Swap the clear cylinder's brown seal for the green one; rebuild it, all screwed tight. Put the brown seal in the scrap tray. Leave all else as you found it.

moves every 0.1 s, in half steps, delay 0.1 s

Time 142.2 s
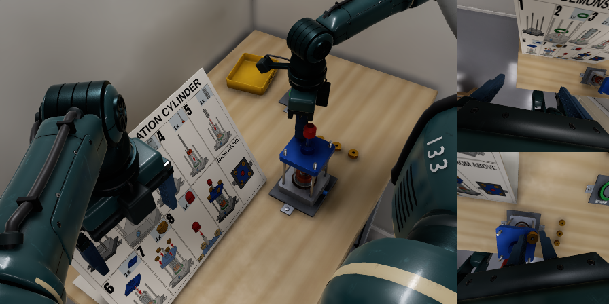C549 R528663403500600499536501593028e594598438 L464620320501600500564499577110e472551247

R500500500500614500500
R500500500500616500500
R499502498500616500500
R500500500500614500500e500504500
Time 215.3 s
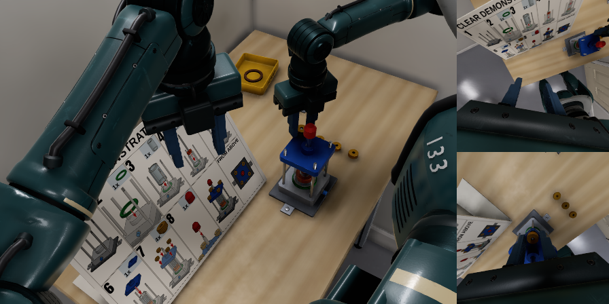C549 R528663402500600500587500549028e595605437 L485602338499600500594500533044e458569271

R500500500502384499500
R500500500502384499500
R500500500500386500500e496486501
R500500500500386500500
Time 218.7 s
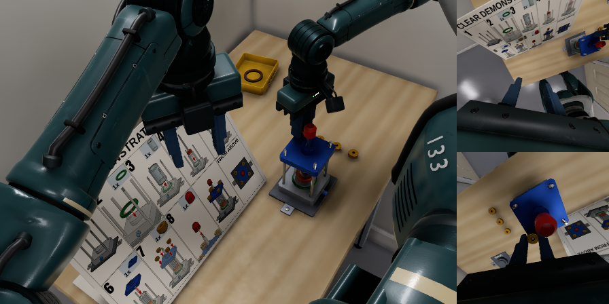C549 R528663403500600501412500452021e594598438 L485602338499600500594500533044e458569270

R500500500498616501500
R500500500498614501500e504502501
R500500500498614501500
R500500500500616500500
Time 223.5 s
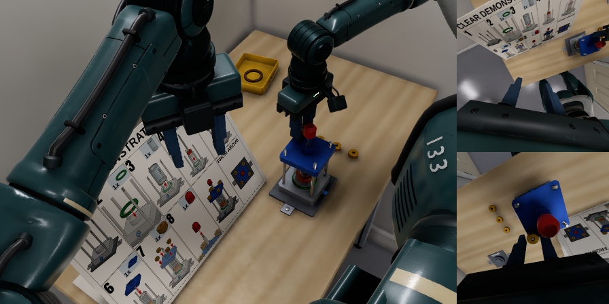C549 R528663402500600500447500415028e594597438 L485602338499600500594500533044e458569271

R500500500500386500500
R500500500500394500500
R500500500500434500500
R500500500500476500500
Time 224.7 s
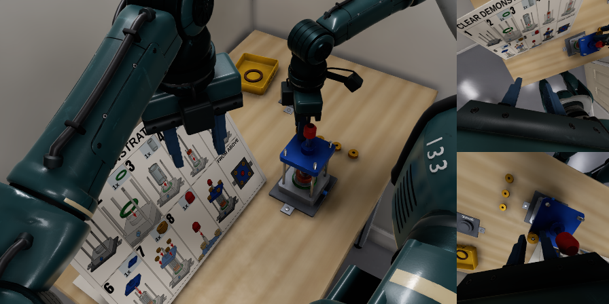C549 R528663403500600500491500400024e594596438 L485602338499600500594500533044e459569271

R498500501500616500500
R498500501500614500500e502502501
R501500502500614500500
R501500502500616500500
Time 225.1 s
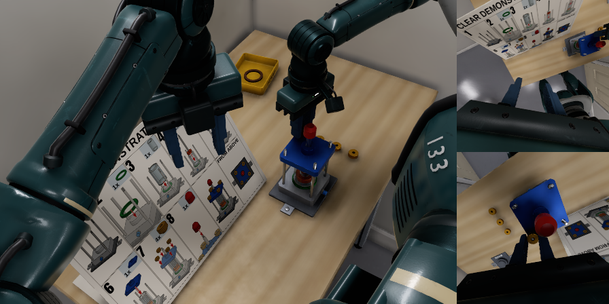C549 R528663402500600500418500443022e594598438 L485602338499600500594500533044e458569270

R501500502500616500500
R501500502500614500500e500502500
R501500502499614502500
R501500502499616502500
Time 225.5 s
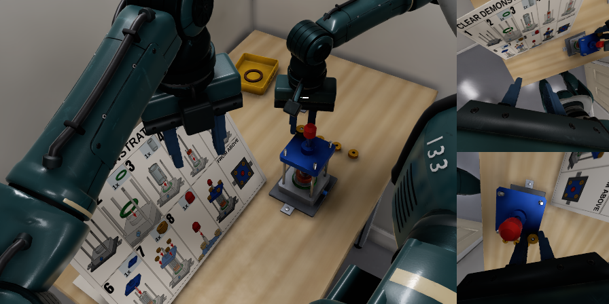C549 R528663402501600500407500537022e594600437 L485602338499600500594500533044e458569270

R501500502500616500500
R501500502500616500500
R501500502500616500500e504504501
R501500502500614500500
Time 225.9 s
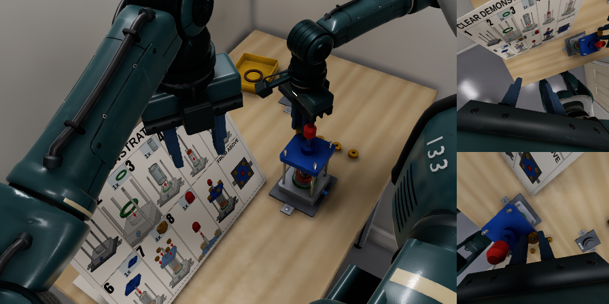C549 R528663402500600500460500592022e594602437 L485602338499600500594500533044e458569270

R501500502500614500500
R501500502498616501500
R500500500498616501500e502504499
R500500500498614501500
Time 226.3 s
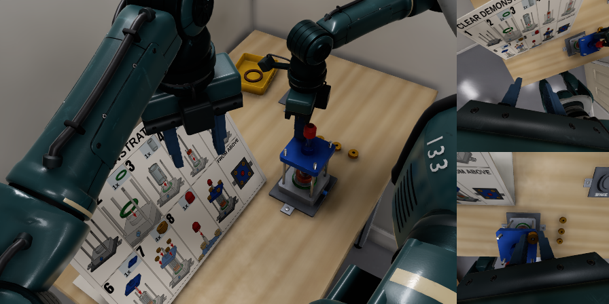C549 R528663403500600500555500584022e594604437 L485602338499600500594500533044e458569271

R500500500498614501500
R500500500498616501500
R500500500499616502500
R500500500501614502500e502504499
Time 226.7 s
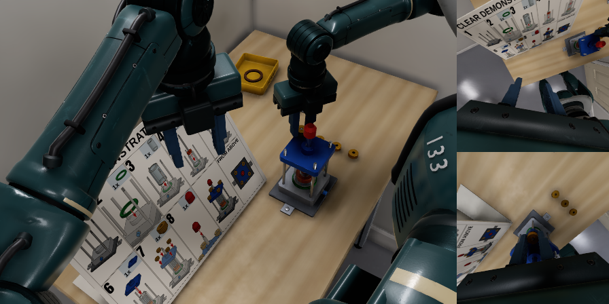C549 R528663403501600500598499522022e595606437 L485602338499600500594500533044e458569271

R500500500501614502500
R500500500501608502500
R500500500501566502500
R500500500501522502500
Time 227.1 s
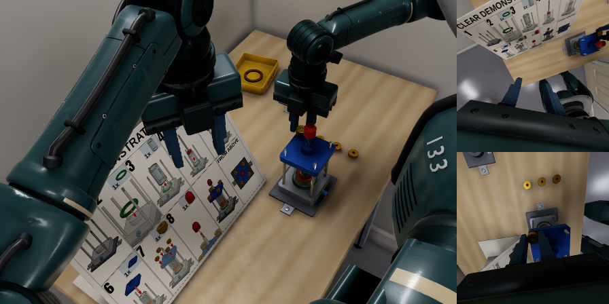C549 R528663403500600500577500436022e595608436 L485602338499600500594500533044e458569270

hold
hold
R500500500501496502515
R500500500501486502506
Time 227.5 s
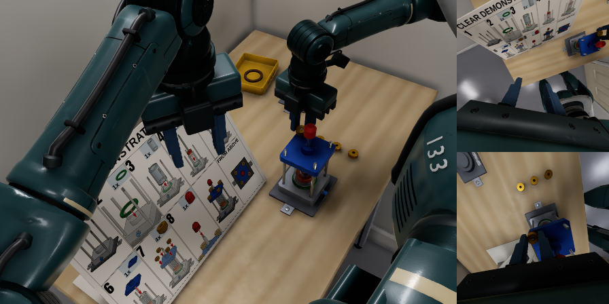C549 R528663402500600500574500433022e595608436 L485602338499600500594500533044e458569271

R500500500500450500500
R500500500500412500500
R498500501500394500500e499486502
R500500500500388500500
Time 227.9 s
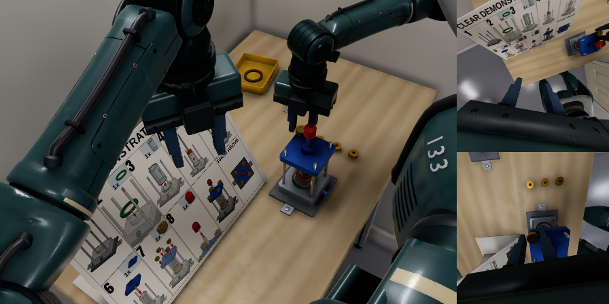C549 R528663403500600500597500475028e595606437 L485602338499600500594500533044e458568271

R500500500500384500500
R500500500502384499500
R500500500502386499500e497484503
R500500500500386500500
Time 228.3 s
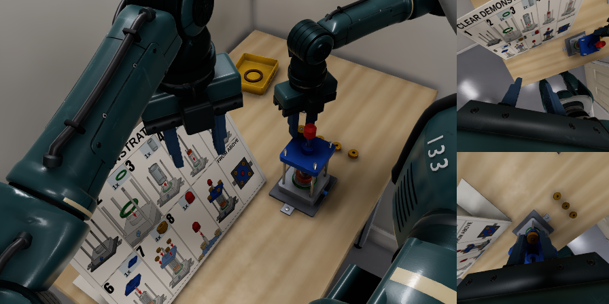C549 R528663403500600500587500549028e595605437 L485602338499600500594500533044e458568270

R500500500500384500500
R500500500500384500500
R500500500500386500500
R500500500502386499500e496486501
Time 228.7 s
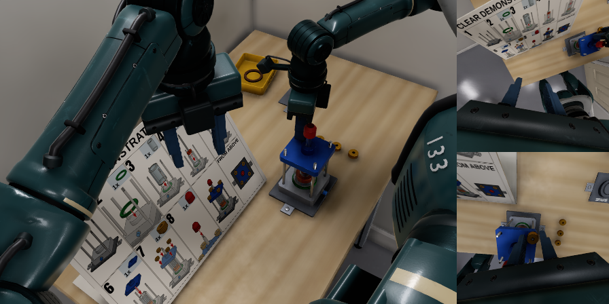C549 R528663403500600500506500600028e595603437 L485602338499600500594500533044e458569270

R500500500502386499500
R500500500500384500500
R500500500500384500500
R500500500502386499500
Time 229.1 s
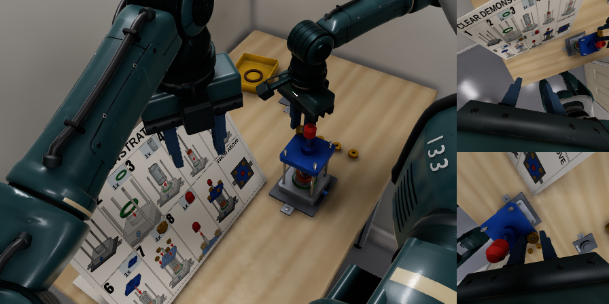C549 R528663403500600500427500568028e594601437 L485602338499600500594500533044e458568270

R500500500502386499500e496488501
R500500500500384500500
R500500500500384500500
R500500500502386499500
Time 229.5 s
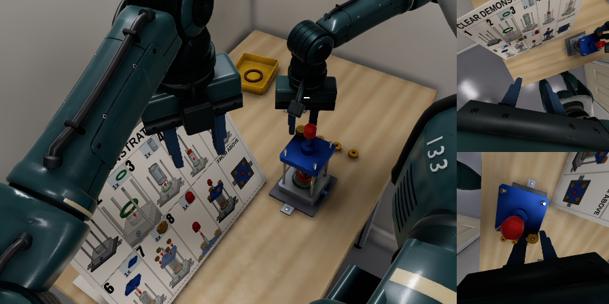C549 R528663403500600500401500487028e594599437 L485602338499600500594500533044e458569270

R500500500502386499500e501488502
R500500500500386500500
R500500500500386500500
R500500500500384500500
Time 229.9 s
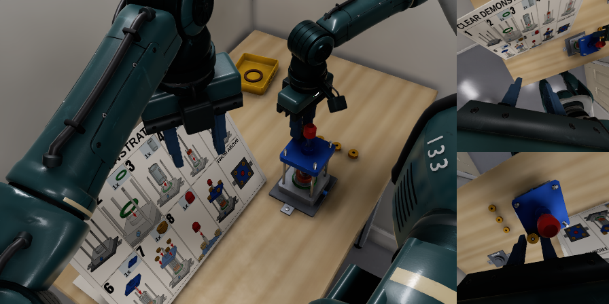C549 R528663403500600500437500422028e594597438 L485602338499600500594500533044e458568271

R500500500500384500500e498488501
R500500500502394499500
R500498500500434500500
hold
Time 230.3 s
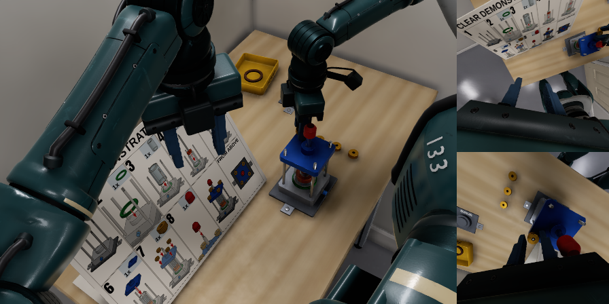C549 R528663403500600500518500402028e593596438 L485602338499600500594500533044e458569271

R500500500500498500500
hold
R500500500500500500472
R500500500500504500500
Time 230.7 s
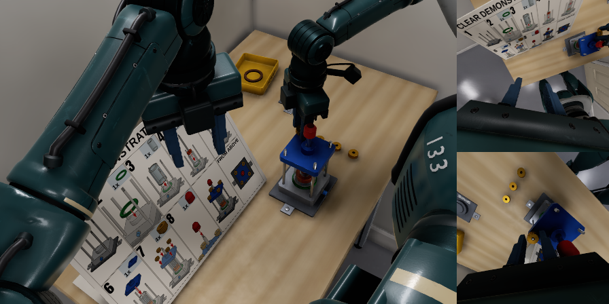C549 R528663403500600500528500404028e593596438 L485602338499600500594500533044e458569271

R500500500500514500500
R498500501500550500500
R500500500500588500500
R500500500500606500500
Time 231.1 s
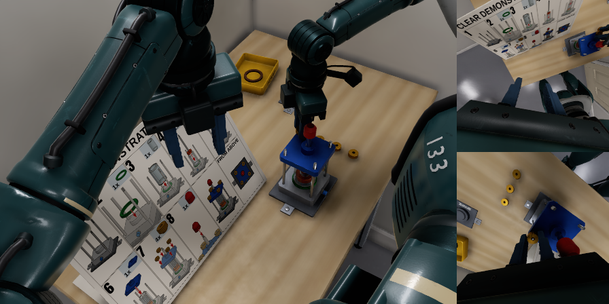C549 R528663403500600500510500400021e593596438 L485602338499600500594500533044e458569271

R500500500500612500500e500502500
R500500500500616500500
R498500501500616500500
R500500500500614500500
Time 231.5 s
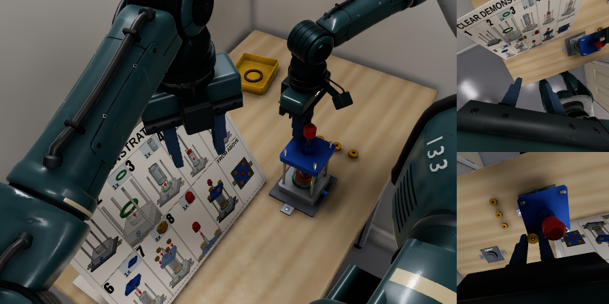C549 R528663402500600500432500427021e593597438 L485602338499600500594500533044e458569271

R501500502499614502500e504506499
R501500502499616502500
R501500502500616500500
R501500502500616500500e500504500
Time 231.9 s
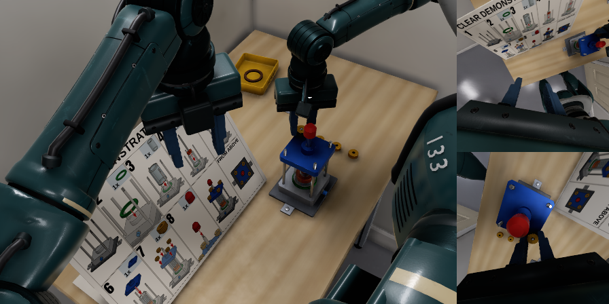C549 R528663402500600500401500516021e594600437 L485602338499600500594500533044e458568270

R501500502500616500500
R501500502500614500500
R501500502500614500500
R501500502498616501500e506506500
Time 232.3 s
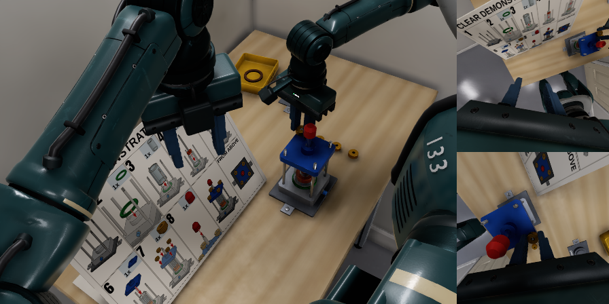C549 R528663402501600500440500580021e594601437 L485602338499600500594500533044e458569270

R501500502499616502500
R500500500500616500500
R501500502500614500500
R500500500500614500500e500502500
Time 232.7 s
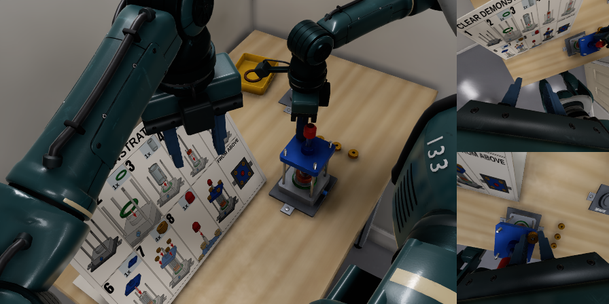C549 R528663402500600500535500594021e594604437 L485602338499600500594500533044e458569271

R500500500500616500500
R500500500498616501500
R500500500498614501500
R500500500498614501500
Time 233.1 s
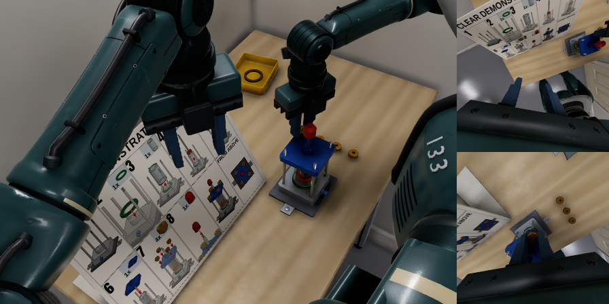C549 R528663403500600500590500543021e595605437 L485602338499600500594500533044e458569271

R500500500501616502500e504508499
R500500500501616502500
R500500500499606502500
R500500500501566502500
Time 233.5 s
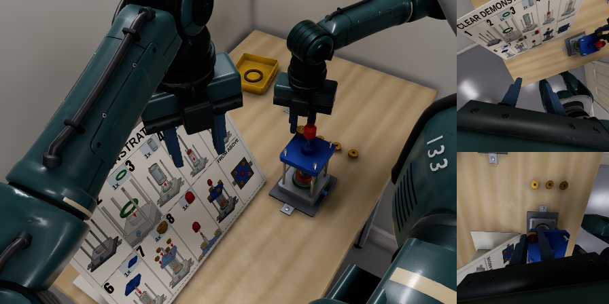C549 R528663402500600500591500457021e595607436 L485602338499600500594500533044e458568271

hold
hold
R500500500500500500500
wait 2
R500500500501496502515
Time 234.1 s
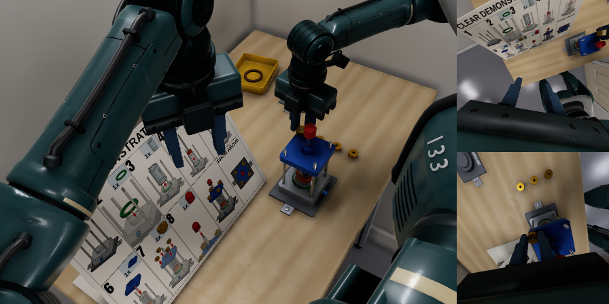C549 R528664402500600500574500433021e595608436 L485602338499600500594500533044e458569270

R500500500501486502507
R500502500500450500500e499490502
R500500500500412500500
R500498500500392500500
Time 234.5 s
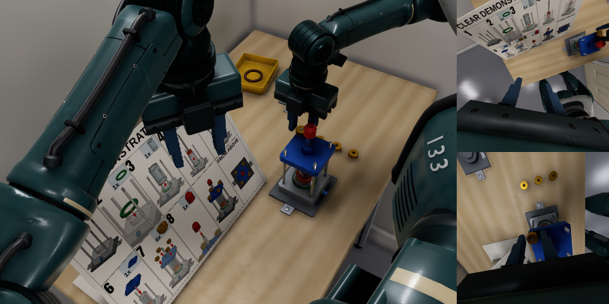C549 R528664403500600500590500456028e595607437 L485602338499600500594500533044e458569271

R500500500502386499500
R500500500502384499500e494484502
R500500500500384500500
R500500500500384500500
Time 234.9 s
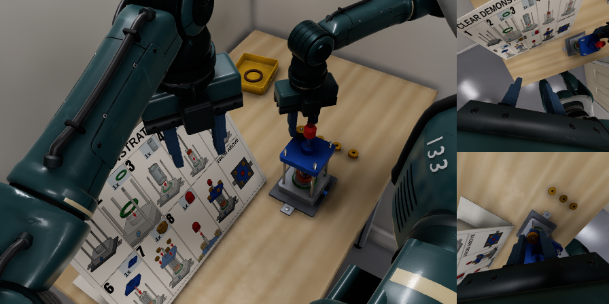C549 R528664403500600500592500540028e595604437 L485602338499600500594500533044e458569271

R500500500502384499500
R500500500502384499500
R500500500500384500500e496486501
R500500500499384498500
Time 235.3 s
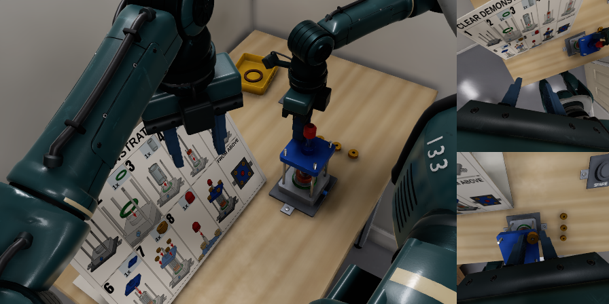C549 R528664403500600500527500596028e595603437 L485602338499600500594500533044e458569271

R500500500502392499500
R500500500500434500500
R500500500500478500500
hold
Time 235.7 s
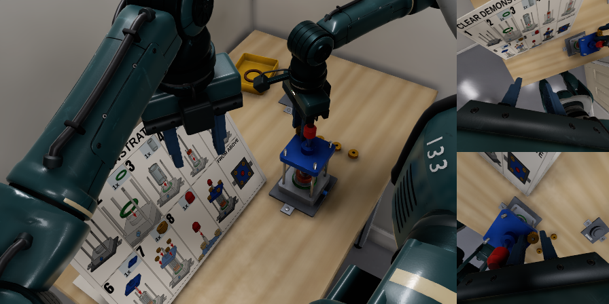C549 R528664402500600500466500594028e594602437 L485602338499600500594500533044e458569271

hold
R500500500500504500472
R500500500500514500500
R500500500500544500500
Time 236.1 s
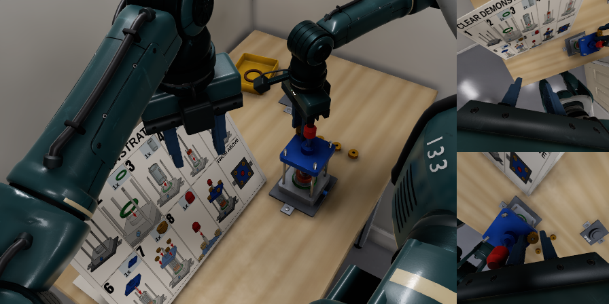C549 R528664402500600500467500594023e594602437 L485602338499600500594500533044e458569271

R500500500500576500500e498502499
R500500500500592500500
R500500500498598501500
R500500500498602501500
